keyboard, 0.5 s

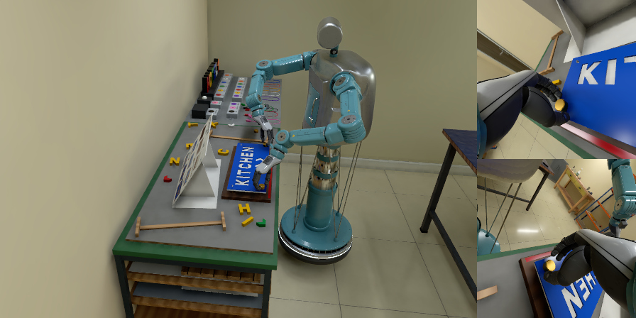R 164 910 1749, 2 100 -3, 49 -3 -87, 35, tips 15 22 124, 24 72 125, 7 72 125. L 123 920 1360, -2 100 -2, 73 3 68, 36, tips 16 -21 124, 24 -72 126, 7 -72 125. Base. Camera 1820, 1 50 86, 100 -2 0

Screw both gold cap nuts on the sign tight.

R> f4 q44 L> q8
